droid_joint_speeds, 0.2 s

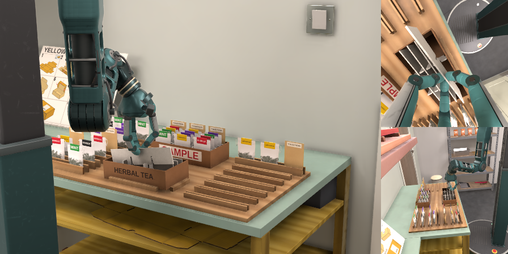R joints -49 -1 112 -45 -109 -107, 319 152 107, -1 -7 -100, -74 67 -4, 1, tips 0 -8 149, 9 5 151, -6 4 149. Torso joints 758. Base. Camera -599 -1185 614, 61 75 -27, 77 -64 -1

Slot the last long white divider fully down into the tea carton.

[0.14, 0.02, 0.15, 0.21, -0.01, -0.20, 1.00, 0.000, 0.000, 0.000, 0.000, 0.000, 0.000, 0.000, 0.000, 0.000, 0.000, 0.000, 0.000, 0.00]
